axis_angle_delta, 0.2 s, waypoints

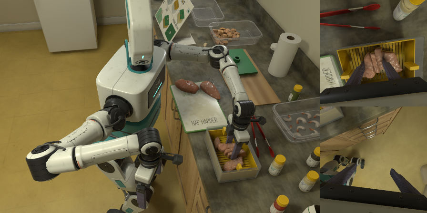R 269 -395 160, 0 0 -100, 0 -100 0, 128. L 508 -39 34, 0 0 -100, 48 -88 0, 62. Base. Camera 451 -846 1048, -23 66 -71, 94 34 2

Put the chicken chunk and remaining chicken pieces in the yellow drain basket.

right position: 0.0 0.0 0.0
left position: 0.0 0.0 -0.3; rotation: 0.69 0.64 -0.34 0.1; gripper: 8.5
base: 0.0 0.0 0.0
